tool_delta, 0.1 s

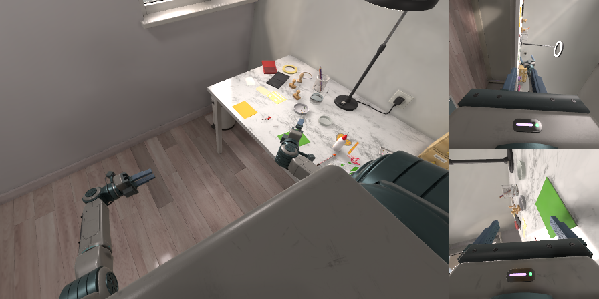R 326 660 576, 45 31 84, -15 95 -28, 110. L -305 696 380, 86 0 50, 0 -100 0, 30. Camera 1435, 0 81 59, 100 0 0

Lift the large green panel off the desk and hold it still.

R499516507500500500500 L500500500
